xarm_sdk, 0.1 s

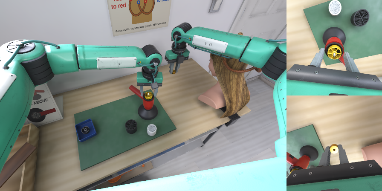R 689 -271 196, -1 0 -100, 15 -99 0, 23. L 560 -106 174, -1 1 -100, 17 99 0, 55. Base. Head -9 49. Camera 134 -14 669, 64 -10 -76, -15 -99 0
right.set_servo_cartesian([689.3, -270.7, 195.5, -180.0, 0.4, 8.7])
right.set_gripper_position(174)
left.set_servo_cartesian([560.2, -105.8, 173.6, 179.7, -0.5, 170.2])
left.set_gripper_position(426)
base.move(0.0, 0.0, 0.0)
head.move(-8.6, 49.2)

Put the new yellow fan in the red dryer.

right.set_servo_cartesian([689.3, -270.9, 195.6, -179.9, 0.4, 8.7])
right.set_gripper_position(134)
left.set_servo_cartesian([566.3, -100.4, 196.7, 180.2, -2.5, 173.2])
base.move(0.1, 0.0, 0.0)
